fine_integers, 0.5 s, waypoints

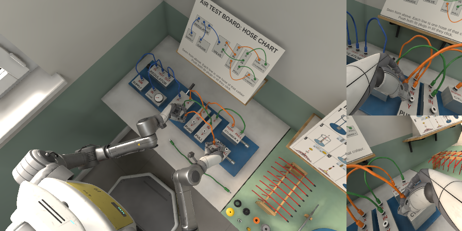R 584 -158 857, 64 45 -62, 59 -81 3, 0, tips 18 43 122, 18 67 124, 7 48 68, -11 47 60. L 619 35 843, 40 -67 -62, -87 -49 -3, 0, tips 18 -42 122, 19 -65 123, 7 -48 68, -12 -47 60. Base. Camera 329 -218 2036, 20 24 -95, 61 -79 -7
58412,-15804,85700,-24933,-8306,-12178,0,1843,4310,12217,1836,6667,12366,671,4839,6785,-1105,4702,6015,61859,3517,84260,21578,-12759,10621,0,1824,-4189,12216,1851,-6486,12334,716,-4846,6766,-1153,-4713,5985,0,0,0

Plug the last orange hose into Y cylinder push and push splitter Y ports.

60953,-17125,84900,-24104,-6123,-13719,0,1945,4912,11997,1934,6115,12139,674,4759,6895,-1104,4710,6018,62849,-1028,81660,20970,-11202,11647,7,1924,-4793,12014,1977,-5993,12138,718,-4853,6765,-1157,-4720,5988,48,37,4
